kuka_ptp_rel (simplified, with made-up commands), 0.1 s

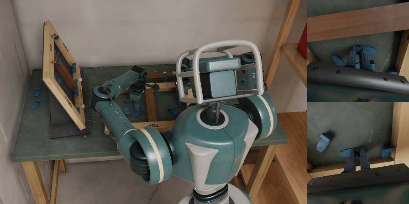R joints 92 40 -107 92 -89 75 -18, 497 -200 17, 0 0 -100, 94 -35 0, 12. L joints 91 7 -106 66 -83 76 -75, 533 15 17, 0 1 -100, -73 68 0, 10. Torso joints 383. Base. Camera -547 548 1149, 64 -37 -67, -47 -88 4

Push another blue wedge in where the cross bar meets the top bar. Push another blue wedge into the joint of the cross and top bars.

R: GRIP(0.0)
L: GRIP(0.0)
